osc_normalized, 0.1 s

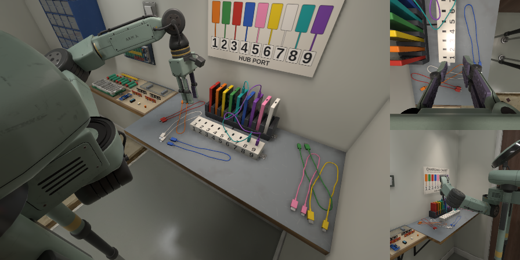R 625 49 182, 1 -20 -98, -100 -2 -1, 33. Base. Camera 168 -330 534, 58 47 -66, 60 -80 -4

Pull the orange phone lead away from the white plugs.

[-0.068, 0.073, -0.129, 0.057, 0.000, 0.001, 0.34, 0.000, 0.000, 0.000]
